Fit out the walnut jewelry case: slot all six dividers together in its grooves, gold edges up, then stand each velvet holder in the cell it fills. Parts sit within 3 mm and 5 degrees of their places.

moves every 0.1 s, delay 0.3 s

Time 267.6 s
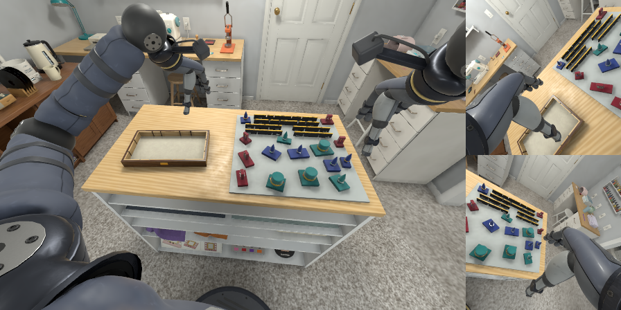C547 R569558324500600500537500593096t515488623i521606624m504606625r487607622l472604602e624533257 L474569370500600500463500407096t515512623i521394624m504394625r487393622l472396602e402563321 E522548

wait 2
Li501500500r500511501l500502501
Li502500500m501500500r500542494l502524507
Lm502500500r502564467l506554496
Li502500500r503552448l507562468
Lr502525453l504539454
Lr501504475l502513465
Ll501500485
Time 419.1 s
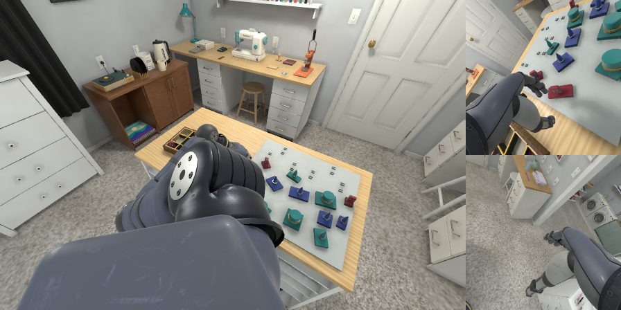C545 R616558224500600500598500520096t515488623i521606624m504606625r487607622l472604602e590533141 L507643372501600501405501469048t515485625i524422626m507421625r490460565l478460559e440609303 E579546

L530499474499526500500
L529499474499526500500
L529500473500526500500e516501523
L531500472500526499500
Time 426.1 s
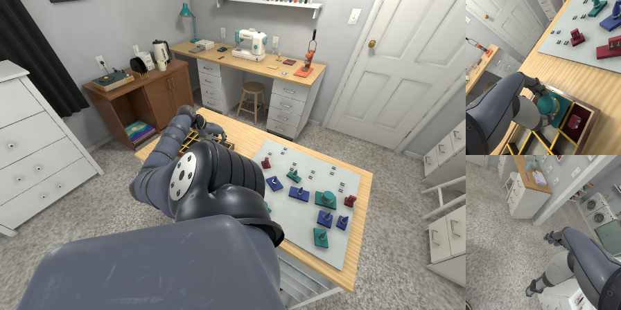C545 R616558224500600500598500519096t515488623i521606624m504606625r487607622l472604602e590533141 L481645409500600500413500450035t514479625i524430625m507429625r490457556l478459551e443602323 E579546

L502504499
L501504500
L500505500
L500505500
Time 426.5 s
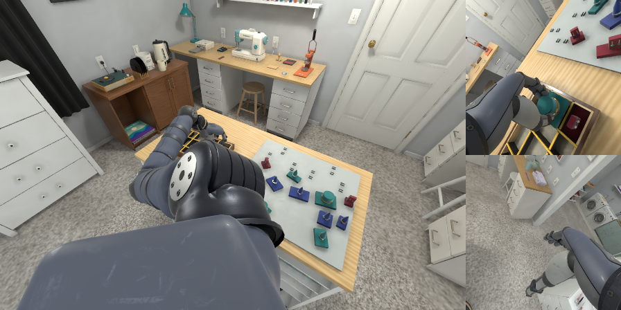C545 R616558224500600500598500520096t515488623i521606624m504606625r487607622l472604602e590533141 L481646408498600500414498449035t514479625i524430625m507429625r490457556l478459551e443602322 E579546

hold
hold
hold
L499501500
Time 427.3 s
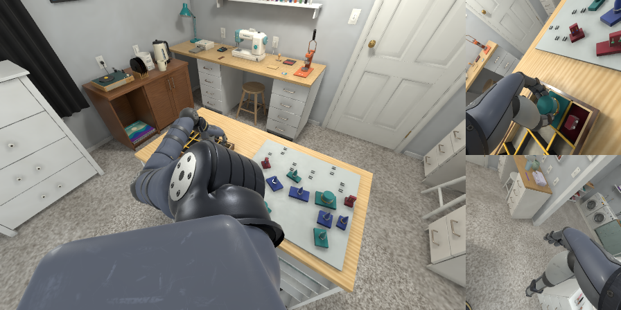C545 R616558224500600500598500520096t515488623i521606624m504606625r487607622l472604602e590533141 L481649409497600500414498449035t514479625i524430625m507429625r490457556l478459551e443603322 E579546

L500505500
L500505500
L500506500
L500505500
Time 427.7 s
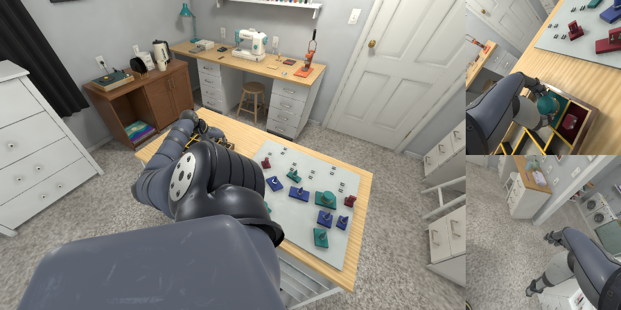C545 R616558224500600500598500520096t515488623i521606624m504606625r487607622l472604602e590533141 L481651408497600500414498449035t514479625i524430625m507429625r490457556l478459551e444604322 E579546

L500504500
hold
L500501499
hold
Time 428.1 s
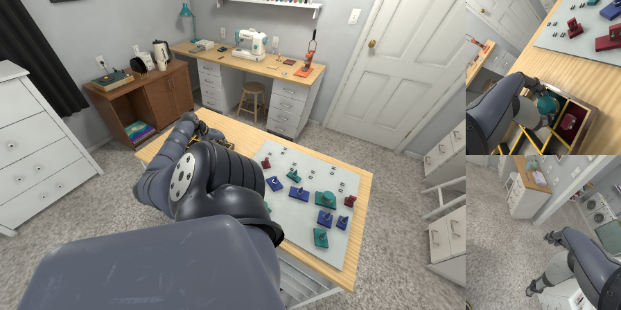C545 R616558224500600500598500520096t515488623i521606624m504606625r487607622l472604602e590533141 L481653409497600500414498449035t514479625i524430625m507429625r490457556l478459551e445604322 E579546

L500501500
hold
L500498500
L500494500
L500491500
L500489500
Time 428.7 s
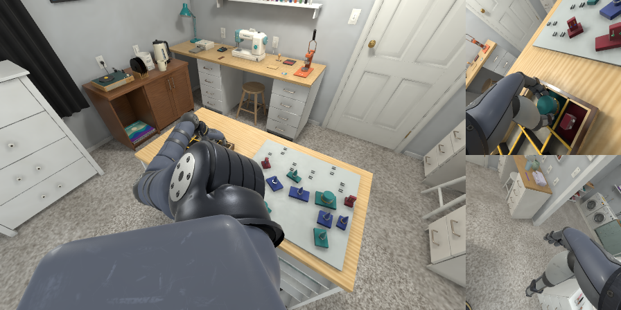C545 R616558224500600500598500519096t515488623i521606624m504606625r487607622l472604602e590533141 L481654409498600500414498449035t514480625i524430625m507429625r490457556l478459551e445605322 E579546

L500488500
L500489500
L500490500
L500489500
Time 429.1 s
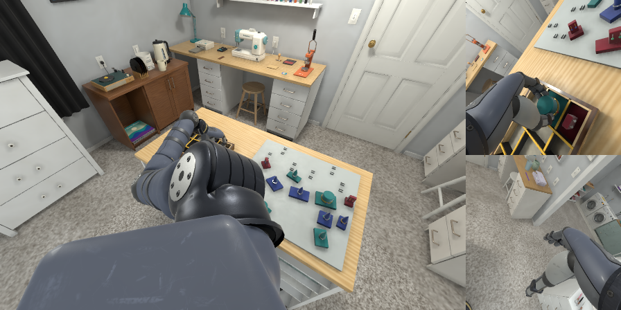C545 R616558224500600500598500519096t515488623i521606624m504606625r487607622l472604602e590533141 L481650408497600500414498449035t514479625i524430625m507429625r490457556l478459551e444604322 E579546

L500491500
hold
hold
hold
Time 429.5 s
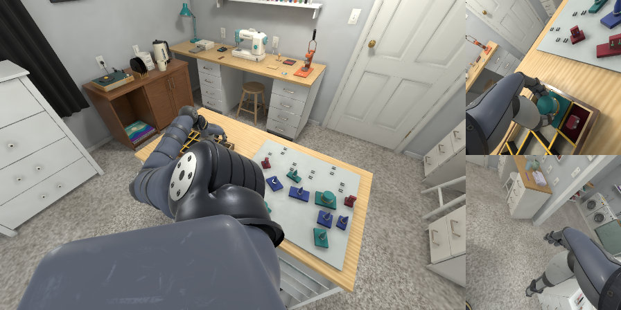C545 R616558224500600500598500519096t515488623i521606624m504606625r487607622l472604602e590533141 L481646408497600500414498449035t514479625i524430625m507429625r490457556l478459551e443602323 E579546

L499504501499502497500
L498507502498503495500
L499507501498501496500
L500505500
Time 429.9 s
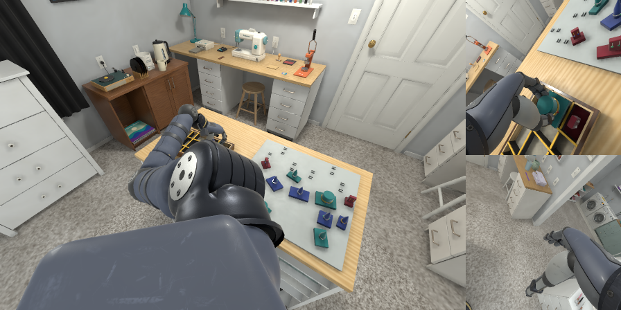C545 R616558224500600500598500520096t515488623i521606624m504606625r487607622l472604602e590533141 L481645409498600499414498449035t514479625i524430625m507429625r490457556l478459551e442602323 E579546

L500505499
L500504500
L500502500
L500501500
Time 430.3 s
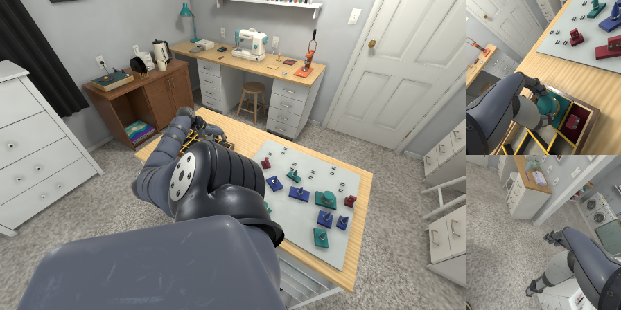C545 R616558224500600500598500520096t515488623i521606624m504606625r487607622l472604602e590533141 L481648409503600497413501451035t514479625i524430625m507429625r490457556l478459551e444603324 E579546

hold
hold
hold
L500502500
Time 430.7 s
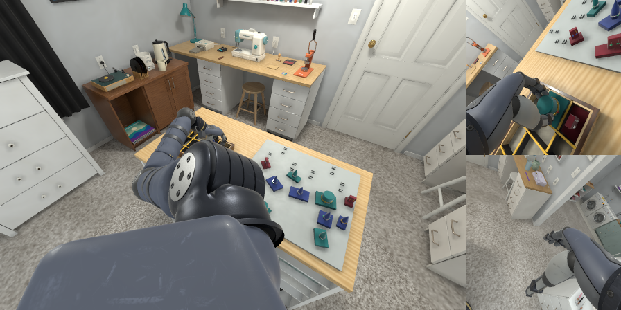C545 R616558224500600500598500520096t515488623i521606624m504606625r487607622l472604602e590533141 L481649409503600497413501451035t514479625i524430625m507429625r490457556l478459551e444603324 E579546

L500504500501500501500t502487497i500506499m499504499
L500505500
L500505499
L500505499
L500505500
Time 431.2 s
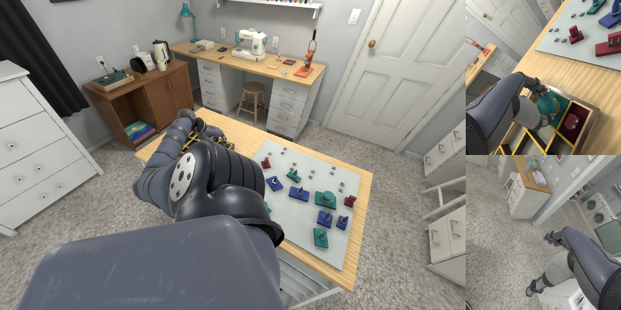C545 R616558224500600500598500519096t515488623i521606624m504606625r487607622l472604602e590533141 L481650409502600498413501451035t515479624i524430625m506429625r490457556l478459551e444603323 E579546

L500505500
L500505500
L500504500
L500503500
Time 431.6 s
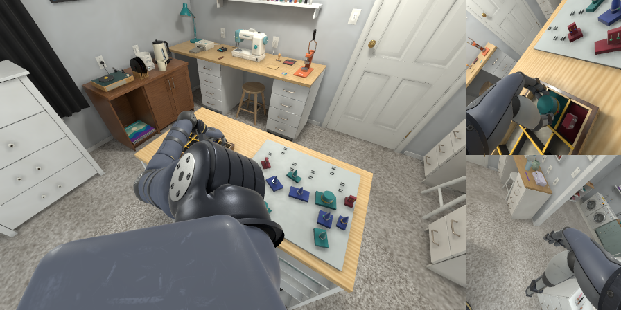C545 R616558224500600500598500519096t515488623i521606624m504606625r487607622l472604602e590533141 L481652409502600498413500451035t515479624i525429626m506429625r490457556l478459551e445604323 E579546

L500502500
L500502500
hold
Lt500488498i499507499
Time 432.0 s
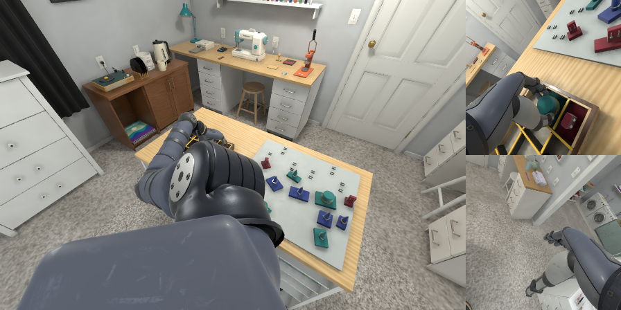C545 R616558224500600500598500520096t515488623i521606624m504606625r487607622l472604602e590533142 L481654409502600498413501451035t515479624i525429626m506429625r490457556l478459551e445605323 E579546

Lt500491499i499505499m500503500
Lt500497500i500502500m500501500
L500501500t500501500i500499500m500499500
Lt500502500i500498500m500498500
L499498500t500503500i500496500m500496500
L499489500t500504500i500495500m500495500
L502480499i500494500r500502504l500500503
L513475491500503500500i499496500r500501504l500501503
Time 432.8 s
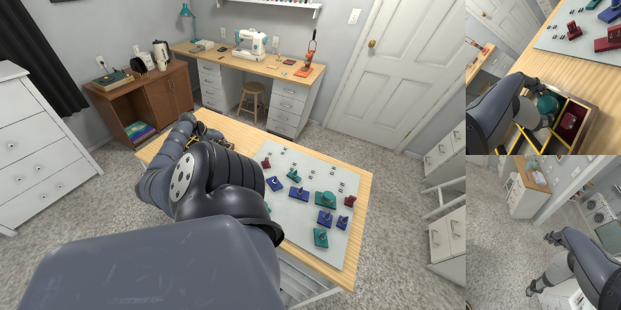C545 R616558224500600500598500520096t515488623i521606624m504606625r487607622l472604602e590533141 L481654409502600498413500451039t515481624i525428626m506427625r490457556l478459551e445605323 E579546

L526475482500506500500m501499500r500502507l501502506
L539480475500509500500l500501504
L548487469500511500500r500500504l500500503
L551493467500512500500m500499500r500500502l500500502
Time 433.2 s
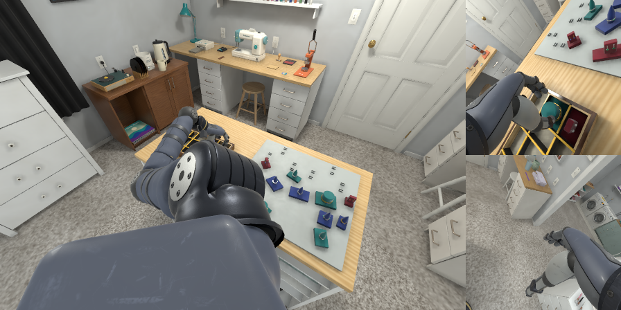C545 R616558224500600500598500519096t515488623i521606624m504606625r487607622l472604602e590533141 L484645406502600498411501453047t515485624i524422626m506423625r490459559l478459554e444603323 E579546

L551498466500513500500r500500502
L552499467500514500500
L551500467500515500500r500500502l501500501
L551500467500514500500
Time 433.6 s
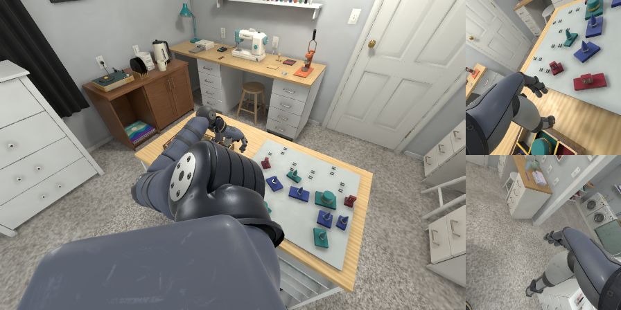C545 R616558224500600500598500519096t515488623i521606624m504606625r487607622l472604602e590533141 L505640393501600499405500469048t515485624i524421626m506422625r490459564l478460558e444605321 E579546

L551500467500513500500e518508509
L548503469501512499500l500501501
L543507472501510499500
L531510480500507499500
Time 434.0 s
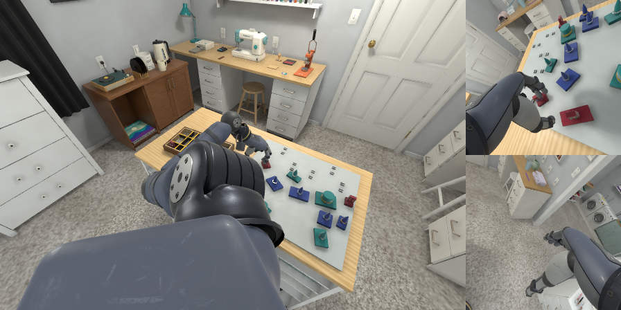C545 R616558224500600500598500519096t515488623i521606624m504606625r487607622l472604602e590533141 L528640379499600499401499490048t515485624i524421626m506421625r490459566l479460559e449607324 E579546

L518512488
L507509495500501500500
hold
hold
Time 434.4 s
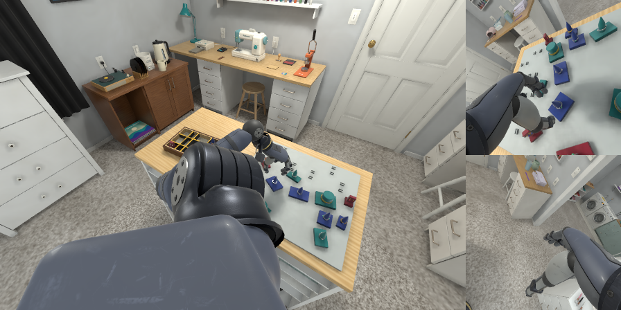C545 R616559224500600500598500519096t515488623i521606624m504606625r487607622l472604602e590533141 L544644368500600500400500503048t515485624i524421626m506421625r490459566l479461560e456610327 E579546

hold
L500505499t500496500i500505500m500504500
L500512499499500499500t500488500i500513500m500512500
L500516500t500488500i500513500m500512500
L500517500t500490500i500507500m500505500
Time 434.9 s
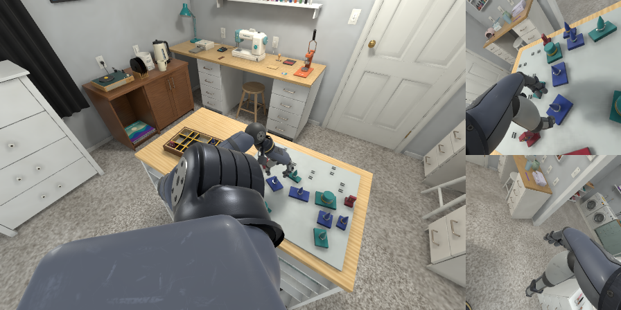C545 R616559224500600500598500519096t515488623i521606624m504606625r487607622l472604602e590533141 L545645368500600500400500504048t515485624i524421626m506421625r490459566l479461560e458611327 E579546

L499515500t500497500i500503500m500504500
L500511500i500502500m500502500
Lt501496499i500505499m500505499r500500498l500499499
L500501500t500498499i500502499m500501499r500501500
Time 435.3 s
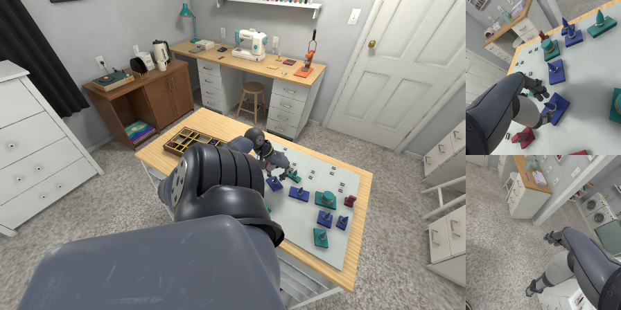C545 R616559224500600500598500519096t515488623i521606624m504606625r487607622l472604602e590533141 L545652367501600499400501504025t515473624i524434626m506433625r490459566l479461560e458612325 E579546

Lt500499500i500499500m500501500l501500500
Lr500500501
Lt500498501i500504501m500503501
Lt500496500i500506500m500505500
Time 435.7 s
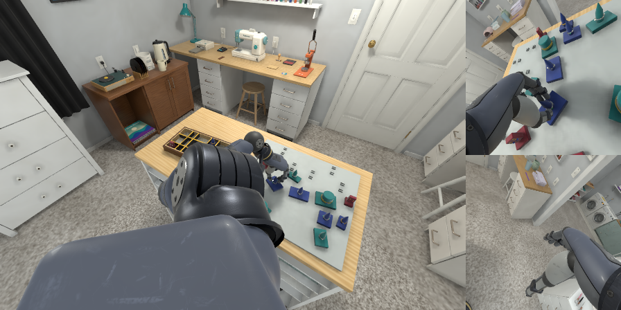C545 R616559224500600500598500519096t515488623i521606624m504606625r487607622l472604602e590533141 L545655367501600499400501504020t515471624i524436625m506435625r490460566l479461559e458613324 E579546

Lt500495500i500507499m500505500
Lt500495500i500507499m500505500
Lt500498500i500506500m500505500
Li499501499m500501499
Lt501493498i499501499m500502498r500500499l500500499
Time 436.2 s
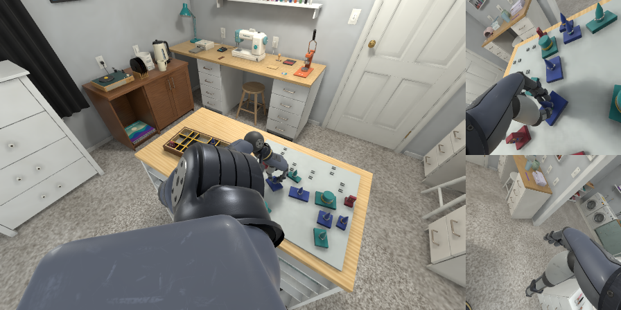C545 R616559224500600500598500519096t515488623i521606624m504606625r487607622l472604602e590533141 L545654367501600500400501504012t515468625i524441626m506440625r490460566l479461560e458613324 E579546

Lt501488496i499502498m500503497r500500497l500500497
Lt501488496i499505498m500505498
Li499506498m500506498r500500497
Lr500500497l501499497
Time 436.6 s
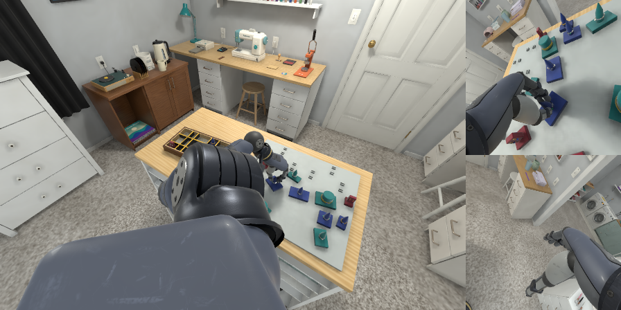C545 R616559224500600500598500520096t515488623i521606624m504606625r487607622l472604602e590533141 L545654367501600500400501504010t515467625i524442625m506441625r490460566l479461559e458613324 E579546

Lr500500497
Lr500500497
L500498500r500500497l500500498
L498491501
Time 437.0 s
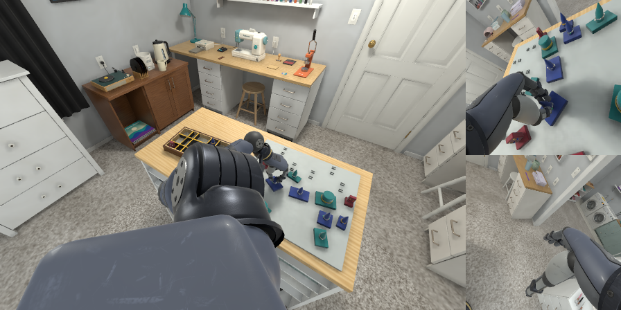C545 R616559224500600500598500520096t515488623i521606624m504606625r487607622l472604602e590533141 L545654367501600500400501504009t515466624i524443625m507441625r490460562l479461555e458613324 E579546

L495482505500499500500r500499497l500500498
L484475515500495500500
L472472526500492500500
L463476535500489500500r499499499l500499499
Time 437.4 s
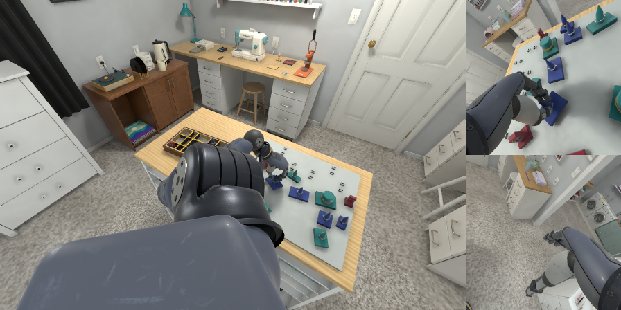C545 R616559224500600500598500520096t515488623i521606624m504606625r487607622l472604602e590533141 L544652368501600500400501503009t515466624i524443625m507441625r491460559l479460553e458613325 E579546

L458483540499487500500
L456489542499485500500
L456494543500484501500r500499499l500499499
L456497542501484501500
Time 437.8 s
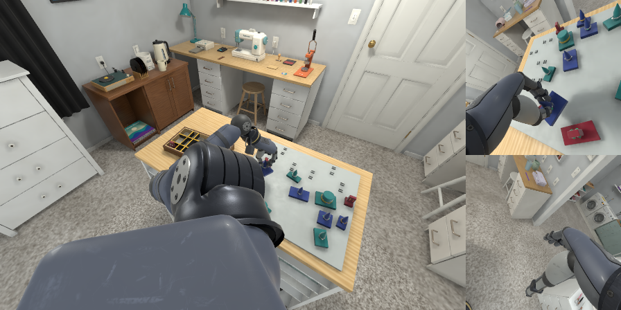C545 R616559224500600500598500520096t515488623i521606624m504606625r487607622l472604602e590533141 L532641380501600500401501490009t515466624i524443625m507441625r490459557l479460552e453608326 E579546

L455499542501484500500
L455501543500484500500
L456503543500485501500
L459508540501487501500
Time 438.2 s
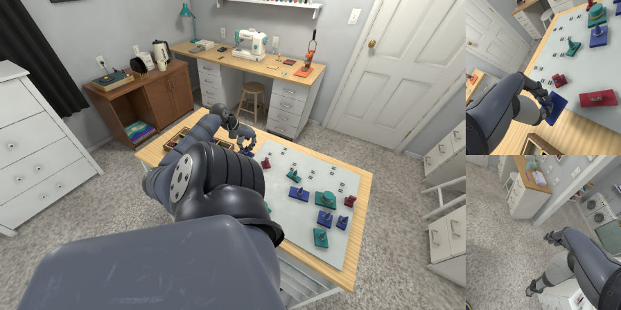C545 R616559224500600500598500520096t515488623i521606624m504606625r487607622l472604602e590533141 L512639399501600499406501467009t515466624i524443625m507441625r490458556l478458551e449605327 E579546

L463513535501489501500
L474516525501492501500
L486516514501496501500
L495510505
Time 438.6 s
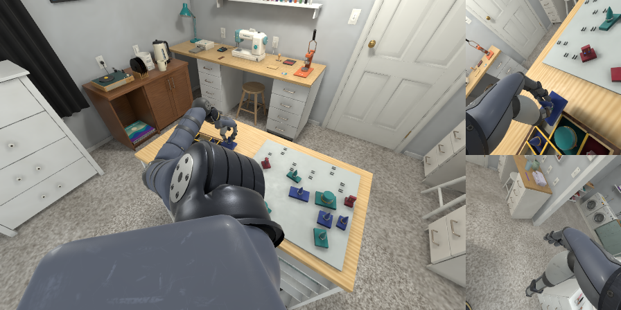C545 R616559224500600500598500520096t515488623i521606624m504606625r487607622l472604602e590533141 L493641416501600499415501447009t515466624i524443625m507441625r490458556l478458551e449602331 E579546

L499503501500499500500
hold
hold
L501502500500501500500
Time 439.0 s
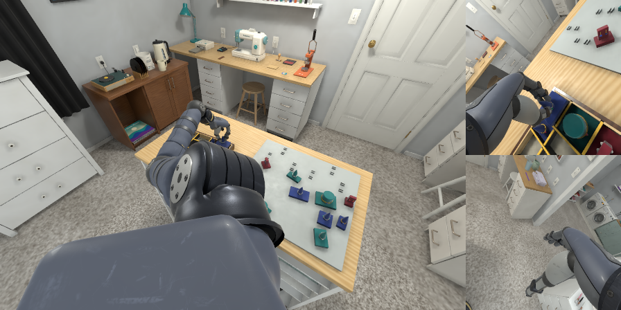C545 R616559224500600500598500519096t515488623i521606624m504606625r487607622l472604602e590533141 L487646422501600500418501443009t515466624i524443625m507441625r490458556l478458551e451601333 E579546

L501504500500502500500
L500504500
L500504500
L500504500
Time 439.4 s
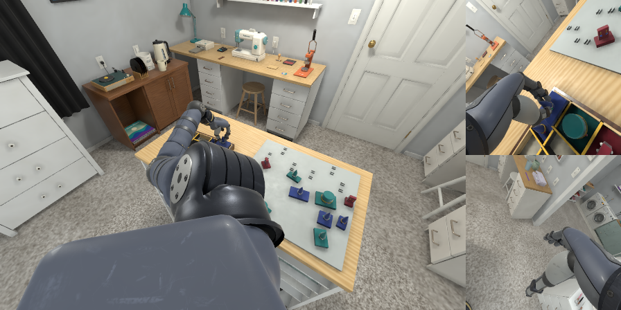C545 R616559224500600500598500519096t515488623i521606624m504606625r487607622l472604602e590533141 L487647422501600499418501443009t515466624i524443625m507441625r490458556l478458551e451601333 E579546

L500504500
L500503500
hold
hold
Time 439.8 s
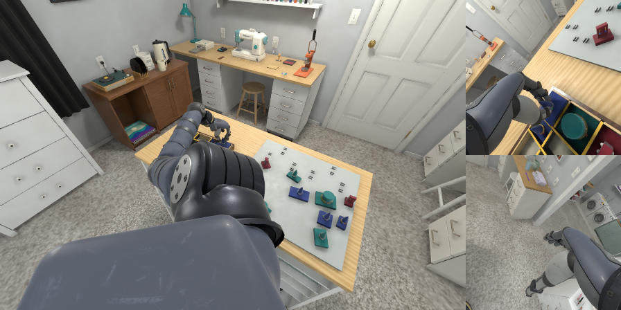C545 R616559224500600500598500520096t515488623i521606624m504606625r487607622l472604602e590533141 L488649422501600500418501443009t515466624i524443625m507441625r490458556l478458551e452602334 E579546

hold
L499501499
L499503499500499500500
L499505499
L500505500
L500506500
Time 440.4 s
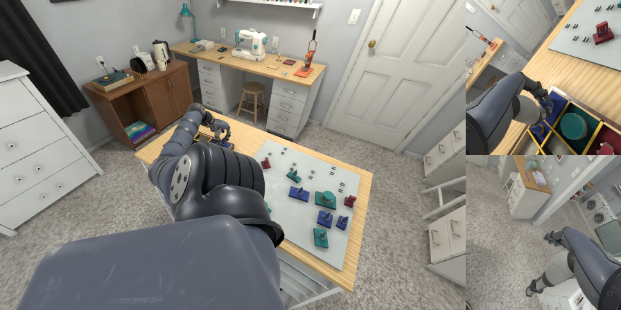C545 R616559224500600500598500520096t515488623i521606624m504606625r487607622l472604602e590533141 L487650422501600500418501443009t515466624i524443625m507441625r490458556l478458551e452602334 E579546

L500506500
L500505500
L501505500
L501505500
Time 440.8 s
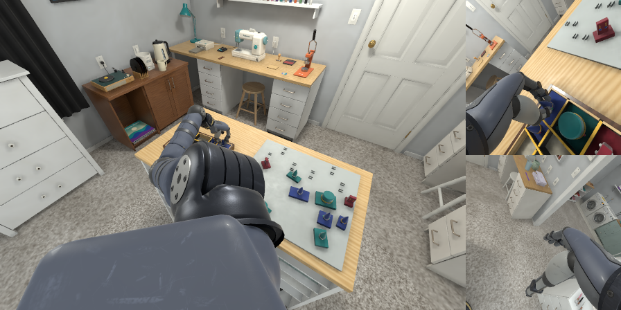C545 R616559224500600500598500520096t515488623i521606624m504606625r487607622l472604602e590533141 L487652422501600499418501443009t515466624i524443625m507441625r490458556l478458551e452603333 E579546

L500504499
L499502500
L499501500
hold
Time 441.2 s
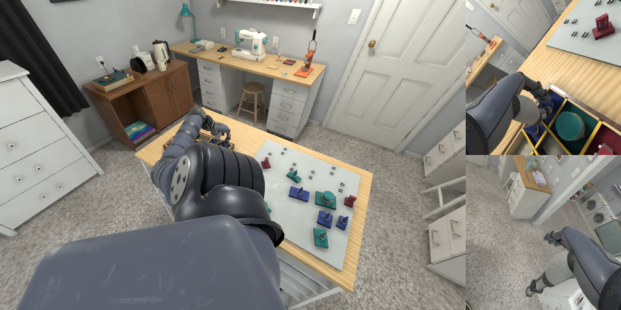C545 R616559224500600500598500519096t515488623i521606624m504606625r487607622l472604602e590533141 L488654422501600500418501443009t515466624i524443625m507441625r490458556l478458551e453603333 E579546

L500501500
hold
Lt500495499i499503499m499503499
L500500500t500499500i500500501m500500501
Lt500502500i500498500m500498500
L499499500t500503500i500497500m501497500
L499494500t500504499i500496499m500496499
L500485500t500503500i500496500
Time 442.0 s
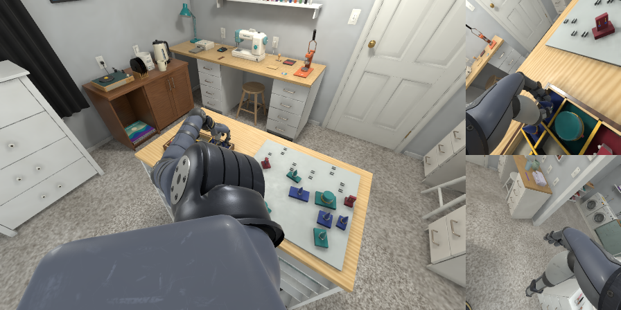C545 R616559224500600500598500519096t515488623i521606624m504606625r487607622l472604602e590533141 L487655422501600500418501443010t515467624i524442626m506441626r490458556l478458551e453603333 E579546

L507477495500503500500i500496500m500497500r500501502l500501501
L519473485500507500500i500497500r500502506l500502505
L531476475500512500500m500499500l500502504
L540483467500517500500l500500505
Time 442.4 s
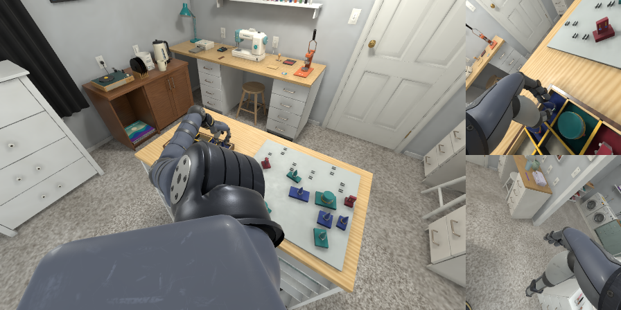C545 R616558224500600500598500519096t515488623i521606624m504606625r487607622l472604602e590533141 L488650421501600500418501443018t515471624i524438625m507437625r490458556l478458551e452603333 E579546

L545489461500521500500r500500502l501501504
L546494459499523500500r500500502l501501504
L545498458499524500500r500500502
L545500457500525499500r500500502
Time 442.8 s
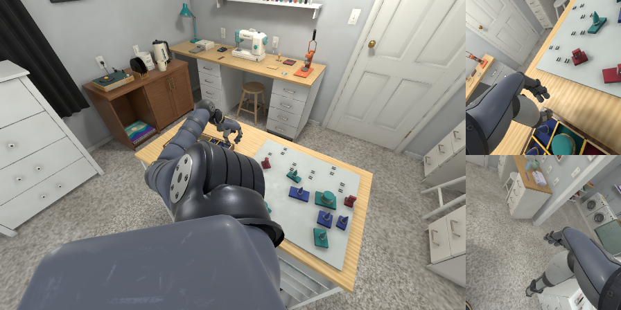C545 R616559224500600500598500519096t515488623i521606624m504606625r487607622l472604602e590533141 L502641410501600500408501461020t515471624i524436625m507435625r490460562l478460556e450603331 E579546

L544500455500526499500r500500502
L543500455499527500500r500500502
L541500454499527500500
L540499454500527499500
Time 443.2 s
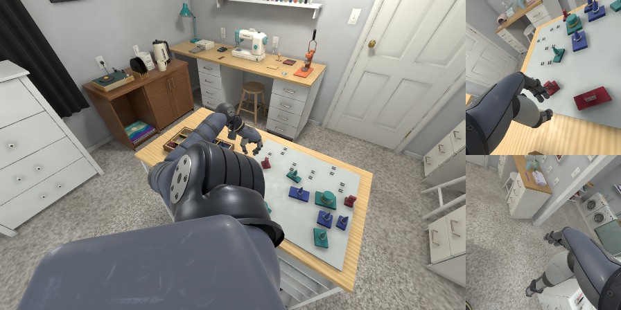C545 R616559224500600500598500519096t515488623i521606624m504606625r487607622l472604602e590533141 L522640391500600500400500497020t515471624i524436625m507435625r490460564l479461559e452604331 E579546

L538500453500527499500
L537500453499527500500
L536500451499526500500
L536499450500526499500
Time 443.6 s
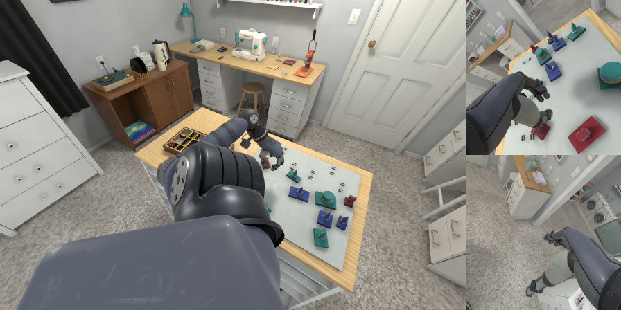C545 R616559224500600500598500519096t515488623i521606624m504606625r487607622l472604602e590533141 L540640371500600500407500537020t515471624i524436625m507435625r490460566l479461559e457605335 E579546

L535500449500526499500
L534500448500526499500
L532499447499524500500e540506508
L531499447499523500500e544509503
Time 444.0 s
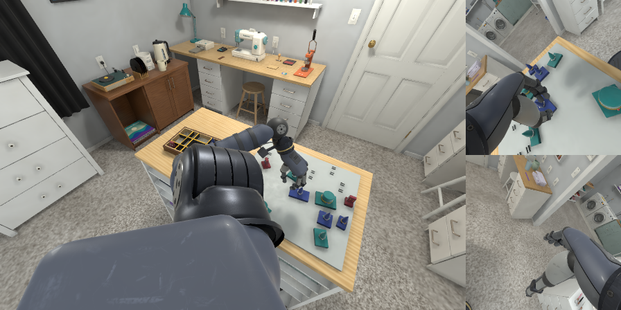C545 R616559224500600500598500519096t515488623i521606624m504606625r487607622l472604602e590533141 L555640350500600500429500570020t515471624i524436625m507435625r490460566l479461559e466604342 E579546

L530502448499522499500e545511497
L527505450500519499500e542513492
L521509459500514499500
L513512474500509500500
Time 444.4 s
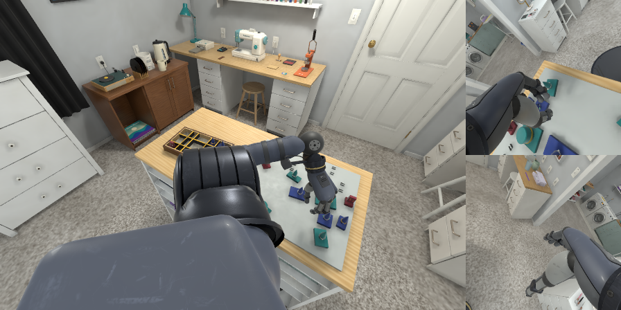C545 R616559224500600500598500519096t515488623i521606624m504606625r487607622l472604602e590533141 L569640327499600500459500591020t515471624i524436625m507435625r490460566l479461559e484606346 E579546

L506510487499505500500
L502505495
L500501499
hold
